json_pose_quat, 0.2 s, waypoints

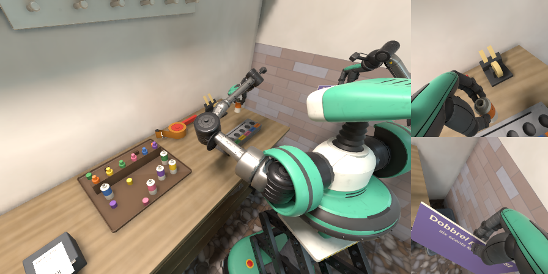R 395 -394 342, 0 0 -100, 94 -34 0, 0, tips 16 39 124, 24 52 126, 6 53 125, -10 43 56, -22 42 51. L 608 54 235, 14 -24 -96, -90 -44 -2, 27, tips 16 -25 124, 24 -67 125, 6 -66 125, -10 -43 56, -22 -41 51. Base. Camera -177 538 717, 72 -27 -63, -34 -94 2
{"right": {"position": [0.395, -0.394, 0.342], "rotation": [0.002, 0.817, 0.577, 0.000], "gripper": 0.000, "thumb": [0.016, 0.039, 0.124], "index": [0.024, 0.052, 0.126], "middle": [0.006, 0.053, 0.125], "ring": [-0.010, 0.043, 0.056], "little": [-0.022, 0.042, 0.051]}, "left": {"position": [0.608, 0.054, 0.235], "rotation": [0.066, 0.839, -0.526, 0.124], "gripper": 0.027, "thumb": [0.016, -0.025, 0.124], "index": [0.024, -0.067, 0.125], "middle": [0.006, -0.066, 0.125], "ring": [-0.010, -0.043, 0.056], "little": [-0.022, -0.041, 0.051]}, "base": [0.000, 0.000, 0.000]}

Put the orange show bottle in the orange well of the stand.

{"right": {"position": [0.395, -0.394, 0.343], "thumb": [0.018, 0.060, 0.115], "index": [0.022, 0.042, 0.121], "middle": [0.006, 0.045, 0.121], "little": [-0.021, 0.042, 0.051]}, "left": {"position": [0.627, -0.043, 0.203], "rotation": [0.082, 0.771, -0.620, 0.118], "gripper": 0.012, "thumb": [0.017, -0.038, 0.120], "index": [0.023, -0.060, 0.123], "middle": [0.006, -0.060, 0.123], "ring": [-0.010, -0.043, 0.055], "little": [-0.021, -0.041, 0.052]}, "base": [0.000, 0.000, -0.001]}
